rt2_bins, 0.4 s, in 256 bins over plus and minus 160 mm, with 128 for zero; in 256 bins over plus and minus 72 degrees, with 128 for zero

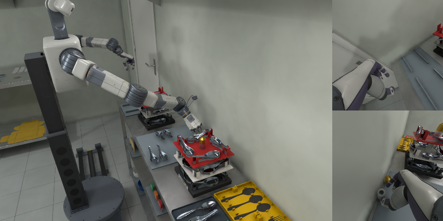R 685 -438 57, 50 -4 -87, -8 -100 0, 19, tips 15 23 124, 15 71 125, 6 43 74, -10 40 66, -22 39 60. L 491 303 291, 0 1 -100, -100 0 0, 19, tips 15 -23 124, 15 -70 126, 6 -43 73, -10 -40 66, -21 -39 59. Base. Camera 8 -1467 847, 35 81 -46, 90 -42 -5

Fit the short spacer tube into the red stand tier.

0 132 128 119 128 128 127 190 128 125 128 128 131 128 128 128 128 128 128 128 128 128 128 128 128 128 128 128 128 206 128 128 128 128 128 128 128 128 128 128 128 128 128 128 128 128 128 128
